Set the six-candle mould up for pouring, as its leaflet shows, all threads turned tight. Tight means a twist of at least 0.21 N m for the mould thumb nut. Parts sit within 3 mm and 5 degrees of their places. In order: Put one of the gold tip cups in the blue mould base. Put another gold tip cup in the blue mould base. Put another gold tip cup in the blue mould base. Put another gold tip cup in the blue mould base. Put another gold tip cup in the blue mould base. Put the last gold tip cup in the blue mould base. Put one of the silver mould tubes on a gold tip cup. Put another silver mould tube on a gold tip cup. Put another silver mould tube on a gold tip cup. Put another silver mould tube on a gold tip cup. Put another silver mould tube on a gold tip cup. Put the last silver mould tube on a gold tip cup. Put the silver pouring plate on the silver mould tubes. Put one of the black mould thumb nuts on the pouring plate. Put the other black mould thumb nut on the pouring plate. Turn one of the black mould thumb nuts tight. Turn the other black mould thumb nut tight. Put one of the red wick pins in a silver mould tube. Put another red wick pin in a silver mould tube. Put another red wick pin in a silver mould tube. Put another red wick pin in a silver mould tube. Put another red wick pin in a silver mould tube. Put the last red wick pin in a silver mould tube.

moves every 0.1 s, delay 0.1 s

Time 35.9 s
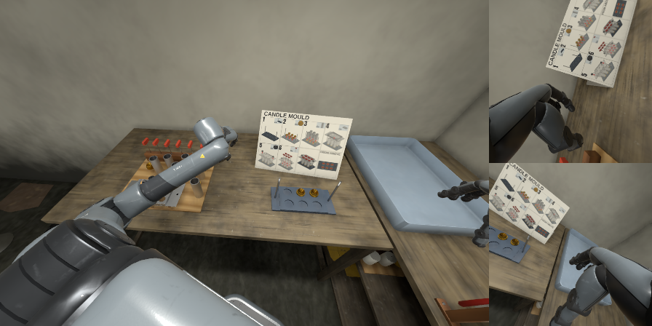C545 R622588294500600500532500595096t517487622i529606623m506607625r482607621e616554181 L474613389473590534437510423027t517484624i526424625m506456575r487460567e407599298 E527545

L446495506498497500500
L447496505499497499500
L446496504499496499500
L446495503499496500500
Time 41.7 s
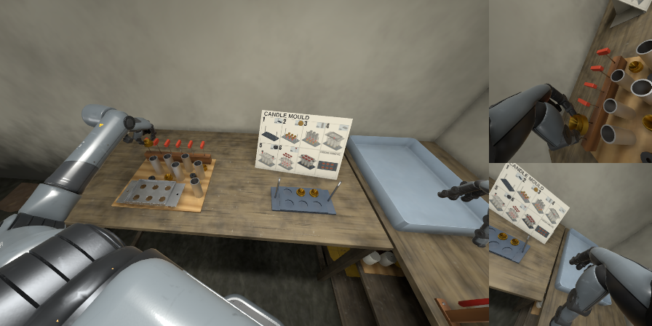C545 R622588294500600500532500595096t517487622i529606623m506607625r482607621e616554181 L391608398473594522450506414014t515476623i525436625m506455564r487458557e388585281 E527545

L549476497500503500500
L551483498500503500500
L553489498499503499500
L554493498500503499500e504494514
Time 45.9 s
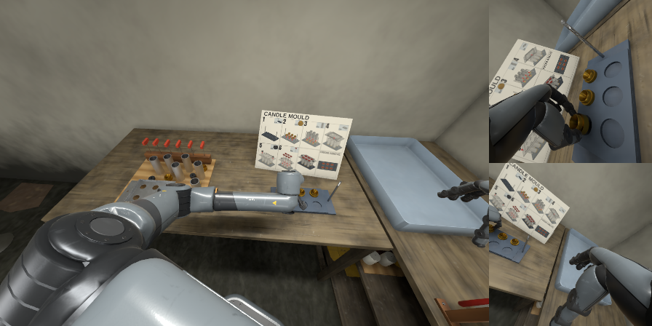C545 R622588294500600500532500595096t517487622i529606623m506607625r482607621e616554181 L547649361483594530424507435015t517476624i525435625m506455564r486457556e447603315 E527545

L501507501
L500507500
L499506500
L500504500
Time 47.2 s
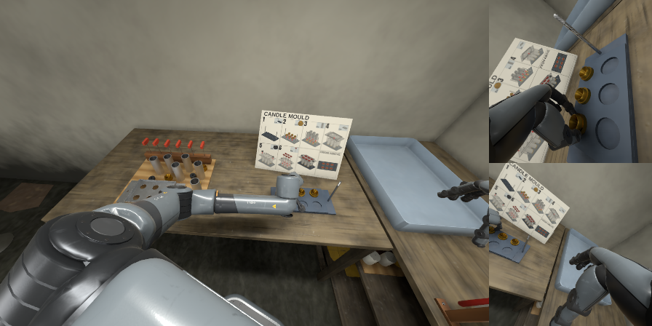C544 R622588294500600500532500595096t517487622i529606623m506607625r482607621e616554181 L547653361483593531424508435017t516477624i525433626m506455564r486457556e448604314 E527545

Lt501502500i500498500
Lt501505500i501493500m500500502r500501502
Lt500509500i501489499m500501505r500501505
Lt500507500m500500506r500502507
Lt500502500i501496500m500500506r500502506
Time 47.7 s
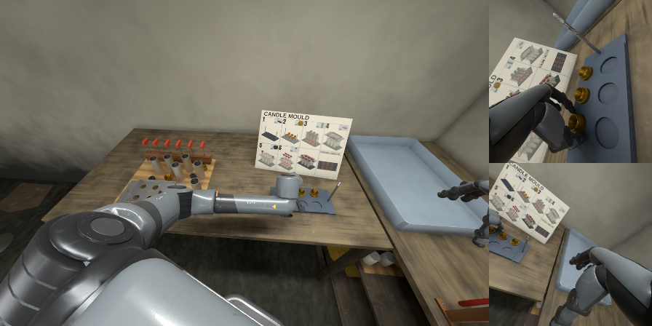C545 R622588294500600500532500595096t517487622i529606623m506607625r482607621e616554181 L547653361483593531424508435027t517484624i526425625m506456567r487458559e448604314 E527545

Lt500498500i500501500m500500506r500501505
Li500502500m500501505r500500504
L500498500
L502490497
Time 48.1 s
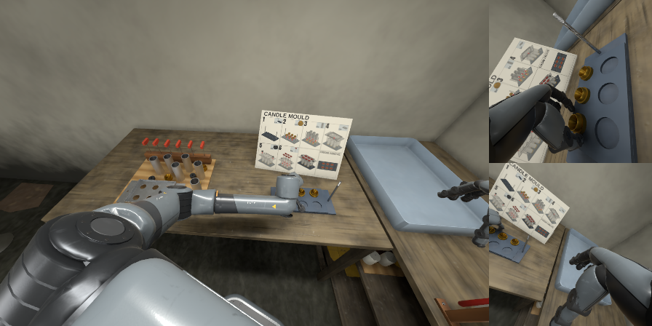C545 R622588294500600500532500595096t517487622i529606623m506607625r482607621e616554181 L547653361483593531424508435027t517484624i526424625m506456574r487460566e448604314 E527545

L503480494
L504468489500501500500
L504457487501502501500e500490509
L500451487501504501500e497487512
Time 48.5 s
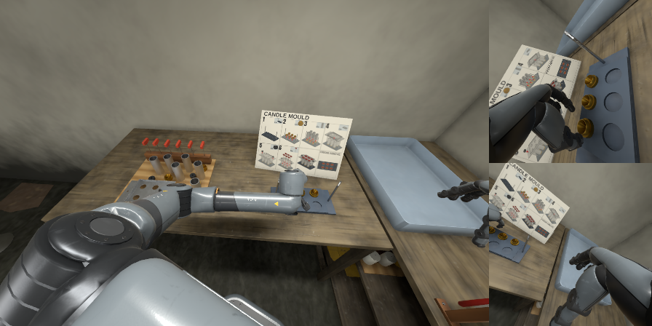C545 R622588294500600500532500595096t517487622i529606623m506607625r482607621e616554181 L549642358484593532424508436027t517483624i526424625m506457575r487460567e448603315 E527545

L493450489501505500500e492487511
L482452492501505500500
L472457497501506501500
L461468504501507501500
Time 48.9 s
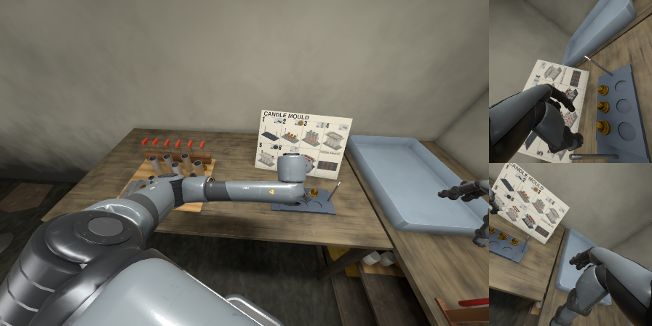C545 R622588294500600500532500595096t517487622i529606623m506607625r482607621e616554181 L544621354486593535419509442027t517483624i526424625m506457575r487460567e444598319 E527545

L453479510501508501500
L450491514501508501500
L449499517501508500500
L450505517501508500500
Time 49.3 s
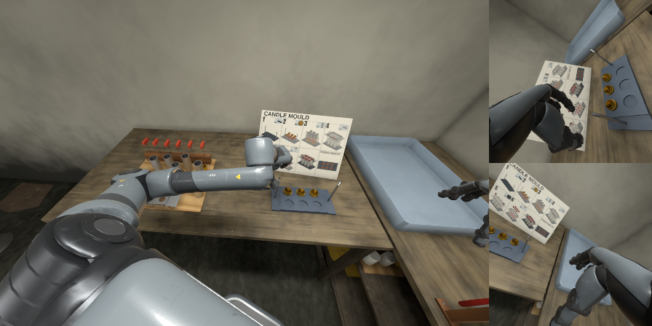C545 R622588294500600500532500595096t517487622i529606623m506607625r482607621e616554181 L524613359490592538413510453027t517483624i526424625m506457575r487460567e423591317 E527545

L449507517501509501500
L450508516501509501500e452461476
L449509515501509501500
L449509512501509500500
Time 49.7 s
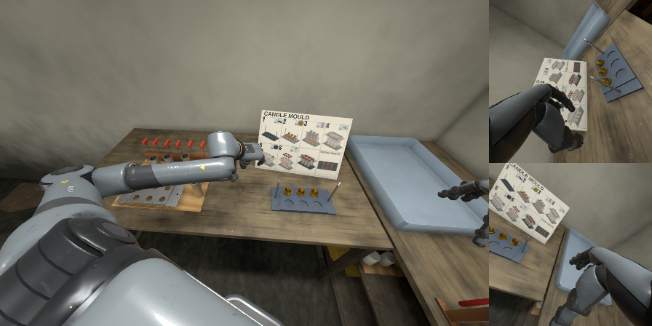C545 R622588294500600500532500595096t517487622i529606623m506607625r482607621e616554181 L502616366495591541407510465027t517483624i526424625m506457575r487460567e400578307 E527545

L448509511502510500500
L447509510502510500500
L450508509501508500500
L465505505501505501500
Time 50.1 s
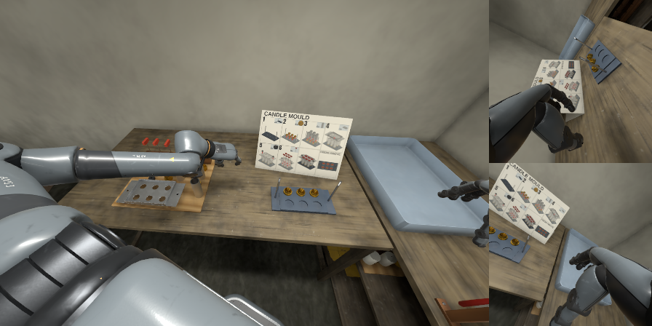C544 R622588294500600500532500595096t517487622i529606623m506607625r482607621e616554181 L479619371501590544403511480027t517483624i526424625m506457575r487460567e388552297 E527545

L482503502500503501500
L490500503501502500500e508480502
L491498505501501499500e505488500
L490504498499502500500e502495499
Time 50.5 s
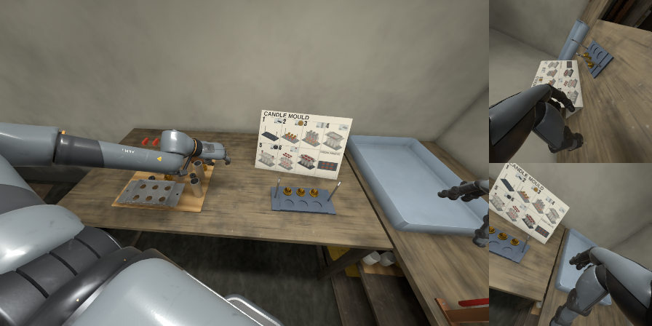C545 R622588294500600500532500595096t517487622i529606623m506607625r482607621e616554181 L470620373503589546402511485027t517483624i526424625m506457575r487460567e390535295 E527545

L489505496499503501500
Re500502500 L489503498499503501500e497505496
L489503500e494512493
L485506497498502501500e494509492
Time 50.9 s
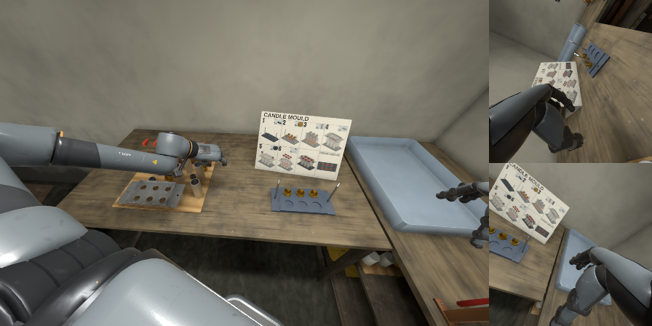C544 R622589294500600500532500595096t517487622i529606623m506607625r482607621e616554181 L467621374505588546401512488027t517483624i526424625m506457575r487460567e390533295 E527545

L483504498499503501500e494505493
L473503501501505500500e489512487
L458505502501508500500e484520480
L447509500501508500500e484524477
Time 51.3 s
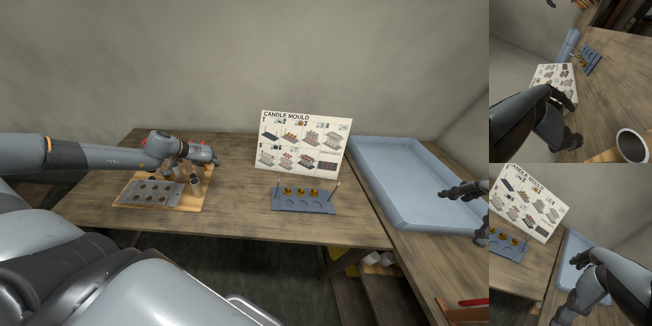C545 R622588294500600500532500595096t517487622i529606623m506607625r482607621e616554181 L457622374507589546401511494027t517483624i526424625m506457575r487460567e387538291 E527545

L446509499501508500500e486524477
L446508498501509500500
L447508497501509500500
L448508497501507500500
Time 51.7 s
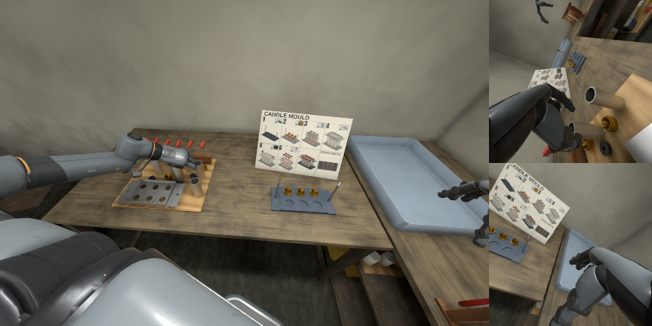C545 R622588294500600500532500595096t517487622i529606623m506607625r482607621e616554181 L433626373513588546401511508027t517483624i526424625m506457575r487460567e381548281 E527545

L448509498501507500500
L447513500501507500500
L449518503501506500500
L460524508501504501500
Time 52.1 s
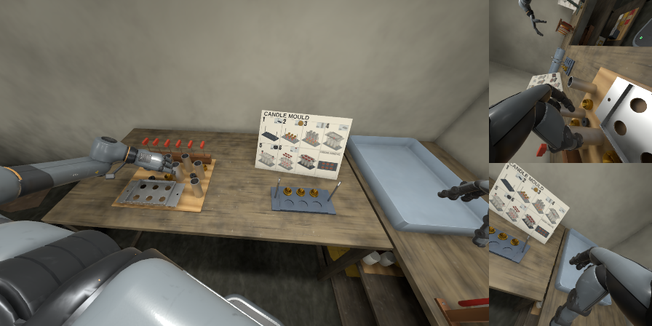C544 R622588294500600500532500595096t517487622i529606623m506607625r482607621e616554181 L410631372518587546402511518027t517483624i526424625m506457575r487460567e380553279 E527545

L471530513501503501500
L486528514
L498521511500501501500
L501511506
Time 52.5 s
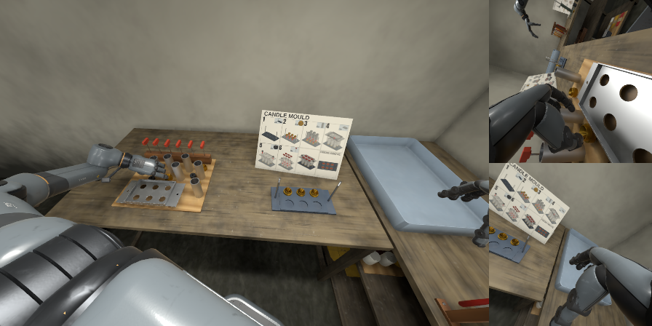C545 R622588294500600500532500595096t517487622i529606623m506607625r482607621e616554181 L400643377520587546403510523027t517483624i526424625m506457575r487460567e383565286 E527545

L501503502
hold
hold
hold
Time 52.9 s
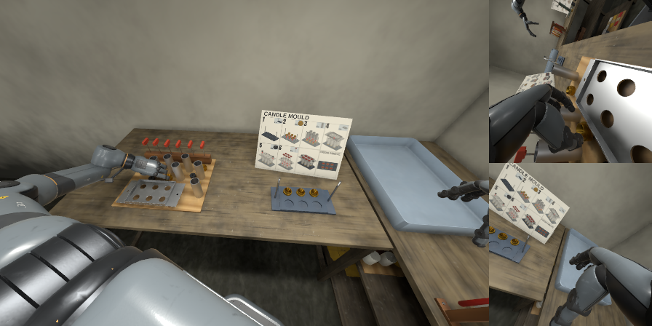C544 R622588294500600500532500595096t517487622i529606623m506607625r482607621e616554181 L400645378519587546403509523027t517483624i526424625m506457575r487460567e385568289 E527545

L500504505
L501508510
L502512512
L502513511
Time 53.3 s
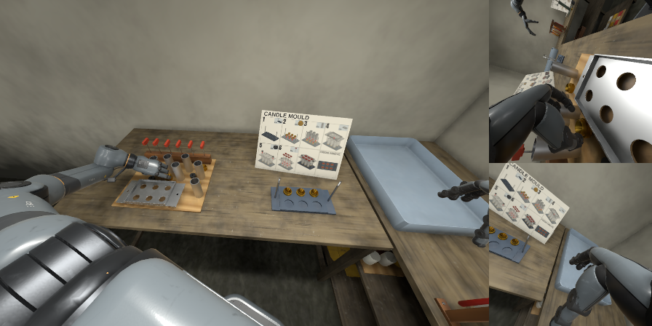C544 R622588294500600500532500595096t517487622i529606623m506607625r482607621e616554181 L401647381519587546403510523027t517483624i526424625m506457575r487460567e386571291 E527545

L502511508
L502508504
hold
L500501500
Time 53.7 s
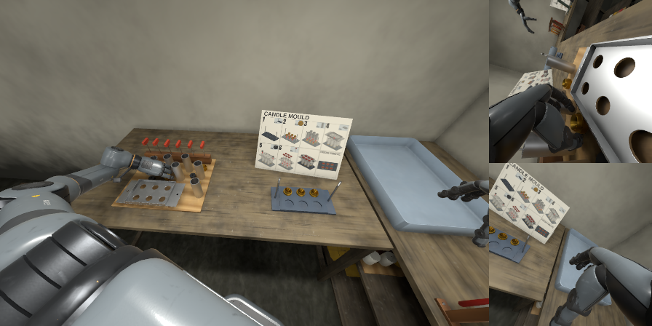C545 R622588294500600500532500595096t517487622i529606623m506607625r482607621e616554181 L402652383520587546403510523027t517483624i526424625m506457575r487460567e390576294 E527545

hold
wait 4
L499499500
hold
hold
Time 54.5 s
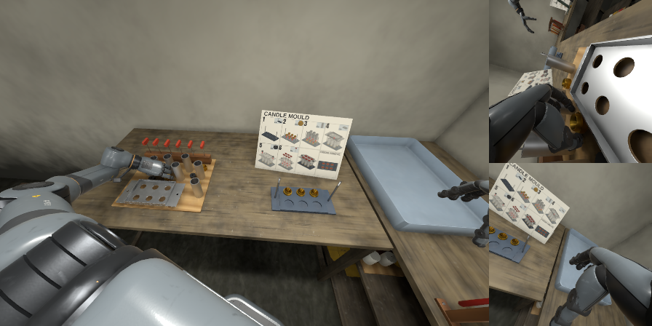C545 R622588294500600500532500595096t517487622i529606623m506607625r482607621e616554181 L401652383519587546403509523027t517483624i526424625m506457575r487460567e390576295 E527545

hold
Lt500496500i500505500
hold
Lt500496500
Lt500496500i500504500
Lt500496500i500504500
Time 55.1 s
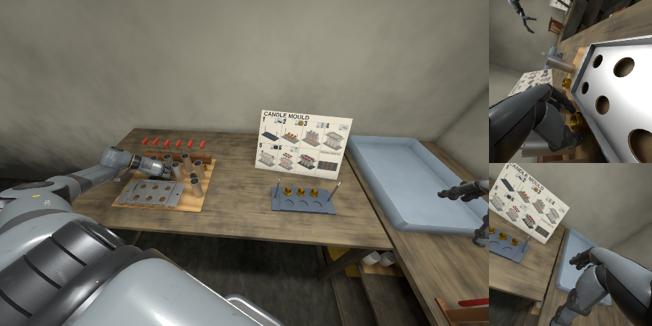C545 R622588294500600500532500595096t517487622i529606623m506607625r482607621e616554181 L401652384519587546403509523021t517480624i526429625m506457575r487460567e390576295 E527545

Lt500496500i500504500
Lt500496500i500499500
Lt500495500i500499500
Lt500494498i499507498r500500499
Lt501487496i499516496m500500497r500500497
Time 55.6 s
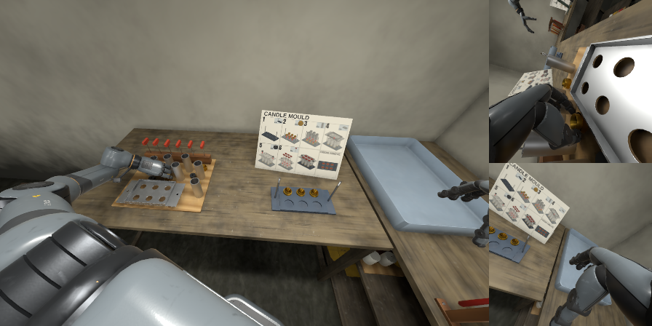C545 R622588294500600500532500595096t517487622i529606623m506607625r482607621e616554181 L401652384519587546403509523016t517475624i526430625m506457575r487460567e390576295 E527545

Lt502481494i498522493
Lm500500497r500500497
Lt503480495m500500497r500500497
L500500500m500500497r500500497e499491503
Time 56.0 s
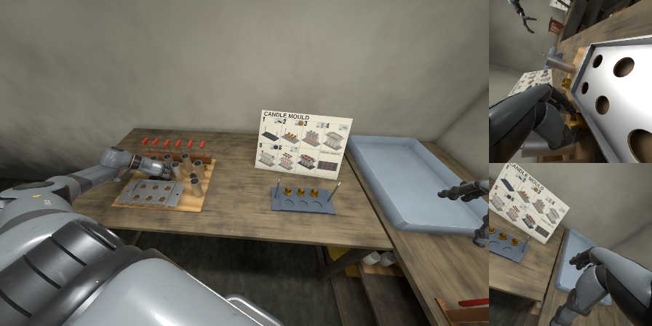C545 R622588294500600500532500595096t517487622i529606623m506607625r482607621e616554181 L401652383519587546403510523013t516474623i525434624m506457572r487460564e390576295 E527545

Lm500500497r500500497e499485505
L500500499m500500497r500500497e499485505
Le499487506
L500500499500500499500t505480494m500500497r500499497e501485507
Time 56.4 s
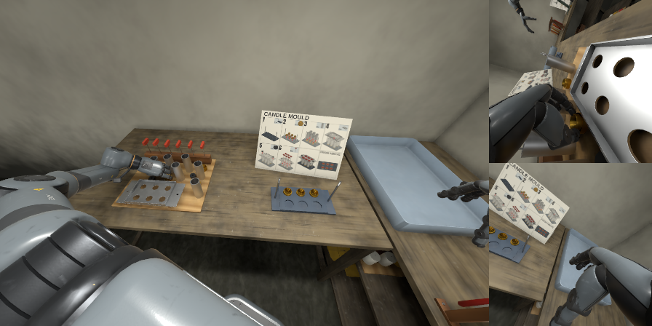C545 R622588294500600500532500595096t517487622i529606623m506607625r482607621e616555181 L401652384519587546403509523013t515474623i525434624m506456568r487459560e390572296 E527545

Le502485508
Le502488507
Lm500499498r500499499e502490507
Le503489507
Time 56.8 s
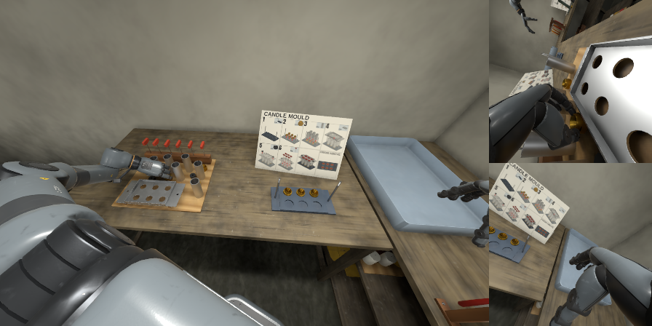C545 R622588294500600500532500595096t517487622i529606623m506607625r482607621e616555181 L402652384520586546403510523012t515474623i525433624m506456565r487459557e390566300 E527545

Le504489509
L499501500e505490507
Le505492507
Le505492507
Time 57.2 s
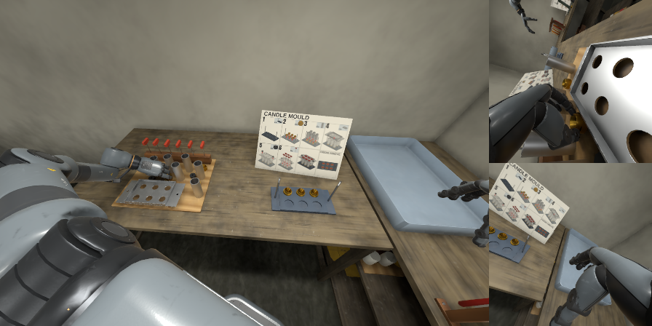C545 R622588294500600500532500595096t517487622i529606623m506607625r482607621e616554181 L402652384520586546403510523013t515474623i525433624m506455564r486458557e392561303 E527545

Le504491507
Le504491507
L499500499e506491508
Le508489510
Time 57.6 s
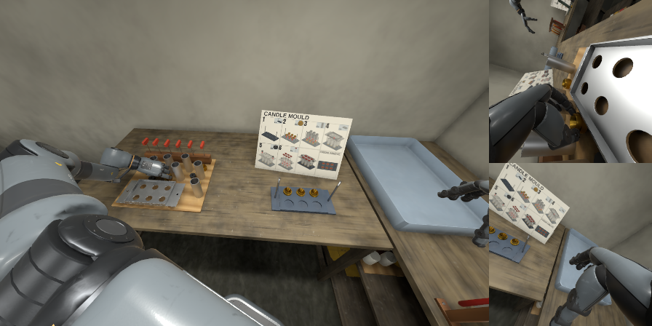C545 R622588294500600500532500595096t517487622i529606623m506607625r482607621e616554181 L401652384520586546403510523013t515474623i525433624m506455564r486458557e394559305 E527545

L499496499500499500500
L500490498
L499479495
L501471491t503484496i499516495r500499500
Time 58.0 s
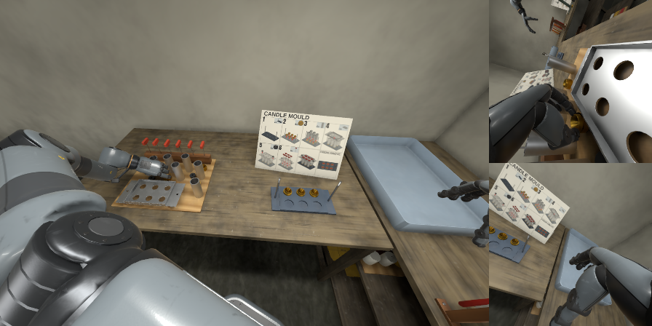C545 R622588294500600500532500595096t517487622i529606623m506607625r482607621e616554181 L401649383520586546403510522006t516469622i525438623m506455564r486458557e395554307 E527545

L507460489500498500500
L515454486500497500500t502484495
L525454485500497500500i499515494
L534459484500496500500
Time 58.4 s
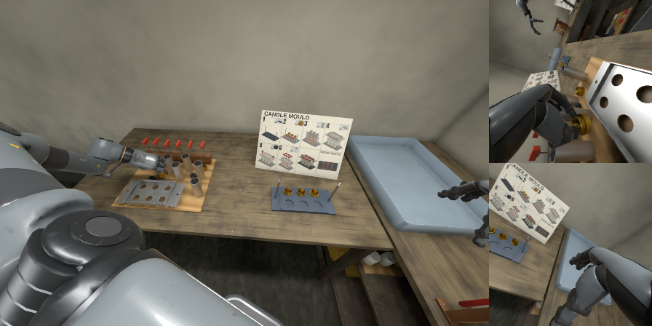C545 R622588294500600500532500595096t517487622i529606623m506607625r482607621e616554181 L404634378518586547402509520006t516470623i525440624m506455564r486457556e390539298 E527545

L542467485500495499500
L547475486499495499500
L551481487499494500500
L552485488500494500500
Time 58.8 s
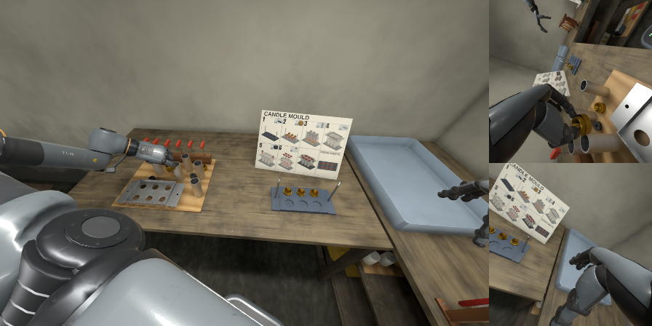C545 R622588294500600500532500595096t517487622i529606623m506607625r482607621e616554181 L421619372514587548401509512006t515470623i525440624m506455564r486457556e389526285 E527545

L554488488500494499500e498496488
L554491489500493499500
L555494490500493499500
L554497489500493500500
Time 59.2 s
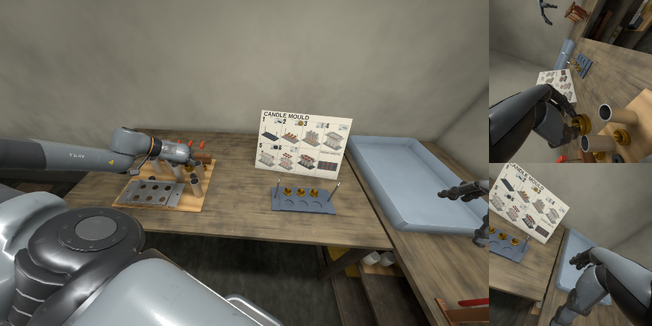C545 R622588294500600500532500595096t517487622i529606623m506607625r482607621e616554181 L445614367509587549400510501006t515470623i525440624m506455564r486457556e388523280 E527545

L553497491501493500500
L549498491500493500500
L549498491500494500500
L552497491501493500500
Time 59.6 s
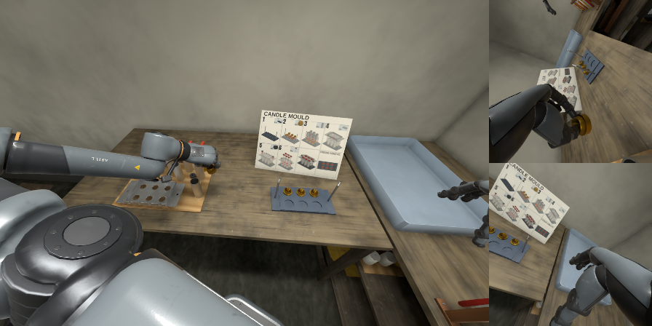C545 R622588294500600500532500595096t517487622i529606623m506607625r482607621e616554181 L467614362503587549401509490006t515470623i525440624m506455564r486457556e388528285 E527545

L554497491501492500500
L554497491500492500500
L555498491500492500500
L555498490501492500500
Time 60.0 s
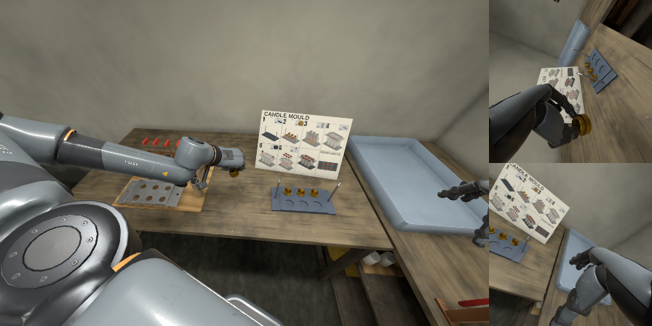C545 R622588294500600500532500595096t517487622i529606623m506607625r482607621e616554181 L491613358497587549403509479006t515470623i525440624m506455564r486457556e394533301 E527545

L554498490501492499500
L554498491500493499500
L554499491500493500500
L554499491500493500500
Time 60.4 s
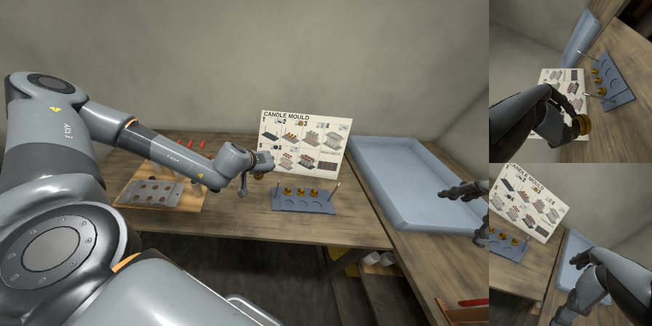C545 R622588294500600500532500595096t517487622i529606623m506607625r482607621e616554181 L515613354492587549406510467006t515470623i525440624m506455564r486457556e414535322 E527545

L554501491500493500500
L555504491501493500500
L554507491501493500500e564510513
L553511491500494500500e563512506
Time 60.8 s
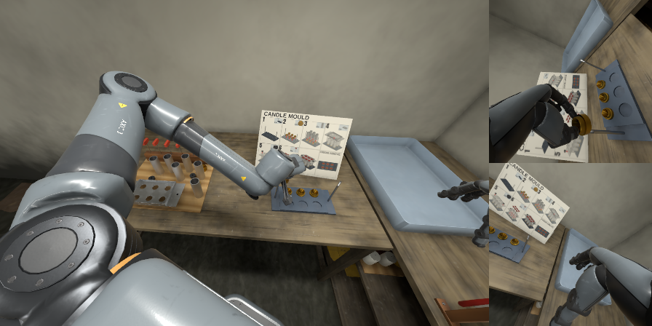C545 R622588294500600500532500595096t517487622i529606623m506607625r482607621e616554181 L539613350486587548410510456006t515470623i525440624m506455564r486457556e441538334 E527545

L552516492500494500500e561517500
L549522493501494500500e558520495
L544529493501495499500
L538537494500496499500
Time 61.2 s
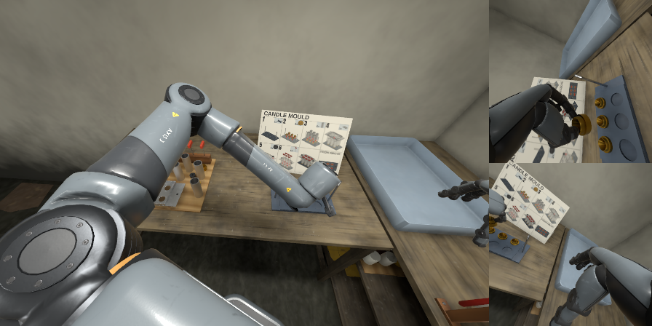C545 R622588294500600500532500595096t517487622i529606623m506607625r482607621e616554181 L562621346481587546415509448006t515470623i525440624m506455564r486457557e469545334 E527545

L528544496500497500500
L518546498500497499500e527531486
L509541499500498499500
L503532500
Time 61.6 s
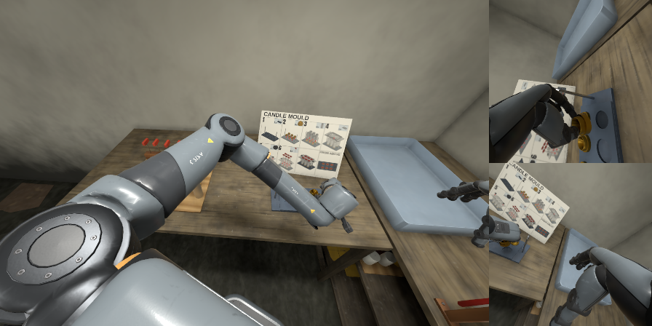C545 R622588294500600500532500595096t517487622i529606623m506607625r482607621e616554181 L575639343478587545419509442006t515470623i525440624m506455564r486457557e485559327 E527545

L500520501
L499508501
hold
hold
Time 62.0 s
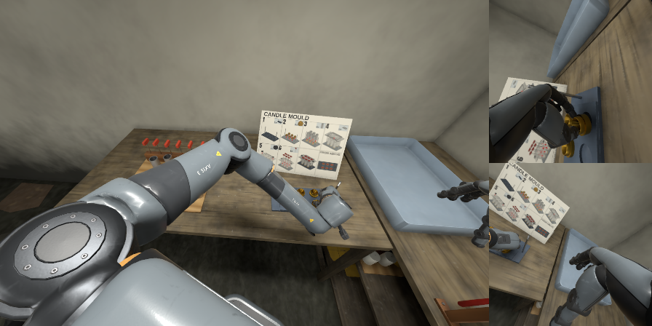C545 R622588294500600500532500595096t517487622i529606623m506607625r482607621e616554181 L576648343478587545419509442005t515469623i525440624m506455564r486457557e488566325 E527545

hold
hold
L501501501499503504500
L503502501498506508500
L504502501498508509500
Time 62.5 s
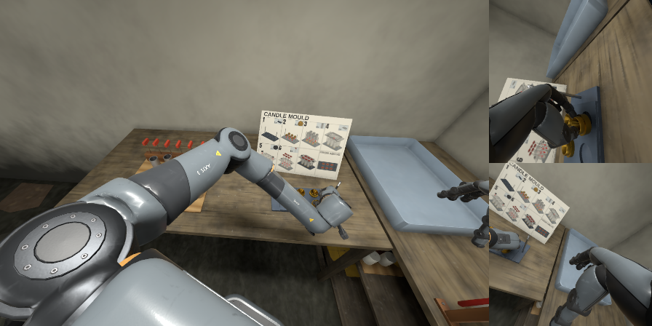C545 R622588294500600500532500595096t517487622i529606623m506607625r482607621e616555181 L576648343477586545418507443005t515469623i525440624m506455564r486457557e488565325 E527545

L504501501498508509500
L504501501498508509500
L504500501498507509500
L502500501499504505500
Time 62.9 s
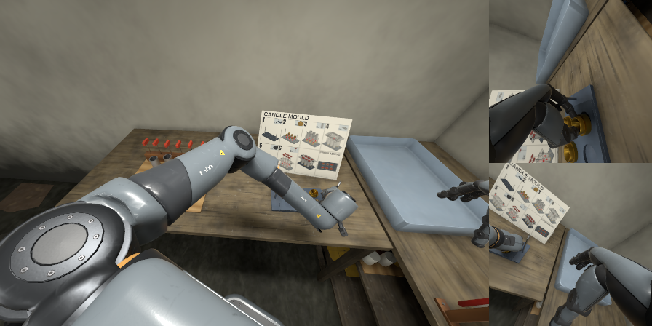C545 R622588294500600500532500595096t517487622i529606623m506607625r482607621e616555181 L577649344470584545412493453005t515470623i525440624m506455564r486457557e491563324 E527545

hold
hold
hold
L501497500
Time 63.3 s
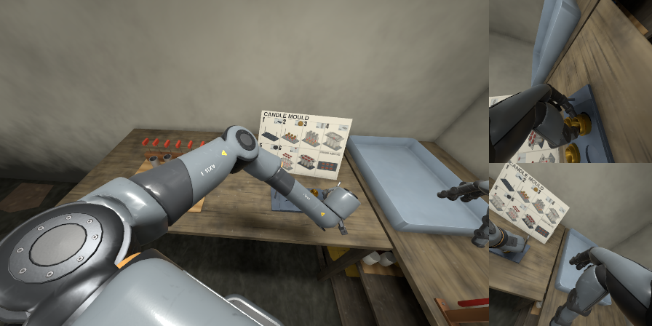C545 R622588294500600500532500595096t517487622i529606623m506607625r482607621e616555181 L578649344467583545411489457006t515470623i525440624m506455564r486457557e492563323 E527545

L503497500
L503500500
L501504499
L500505500
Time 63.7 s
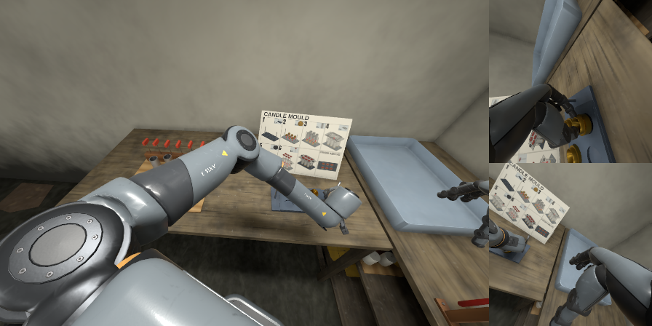C545 R622588294500600500532500595096t517487622i529606623m506607625r482607621e616554181 L579649344467583545411489457006t515470623i525440624m506455564r486457557e492563323 E527545

L500504500e502501499
L499502500e501498500
L499501500
hold
